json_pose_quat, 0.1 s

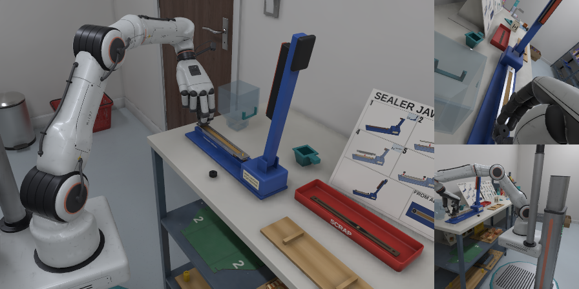R 551 288 79, 0 0 -100, -3 -100 0, 19, tips 21 48 176, 34 87 178, 9 89 178, -15 61 79, -31 59 72. Base. Camera 98 -782 670, 37 77 -52, 90 -43 1
{"arm": {"position": [0.551, 0.288, 0.079], "rotation": [0.001, -1.000, 0.016, 0.000], "gripper": 0.019, "thumb": [0.021, 0.048, 0.176], "index": [0.034, 0.087, 0.178], "middle": [0.009, 0.089, 0.178], "ring": [-0.015, 0.061, 0.079], "little": [-0.031, 0.059, 0.072]}, "base": [0.000, 0.000, 0.000]}

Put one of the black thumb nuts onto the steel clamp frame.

{"arm": {"position": [0.551, 0.289, 0.079], "gripper": 0.022, "thumb": [0.021, 0.047, 0.176], "index": [0.034, 0.089, 0.178], "middle": [0.009, 0.091, 0.178], "little": [-0.030, 0.059, 0.072]}}
